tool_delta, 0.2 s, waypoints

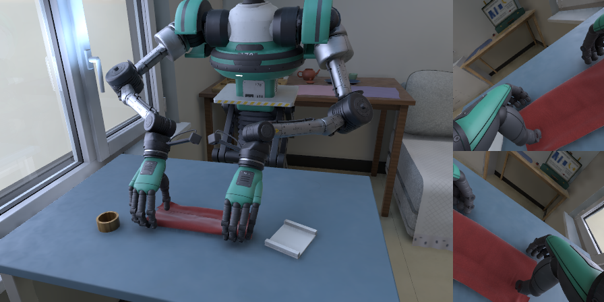R -180 460 702, 7 100 -1, -30 1 -95, 62, tips 15 8 125, 21 85 126, 4 85 125, -13 86 122, -28 89 109. L 4 460 648, -9 100 3, 29 0 96, 62, tips 15 -8 124, 21 -86 126, 4 -86 125, -13 -86 122, -28 -88 110. Base. Camera 478, -1 39 92, 100 3 0

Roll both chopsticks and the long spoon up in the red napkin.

R500500502500500500501t500500500i500500500m500501500r500500500l500500500 L501500502500500500499t500500500i500500500m500500500r500500500l500500500 B500500500
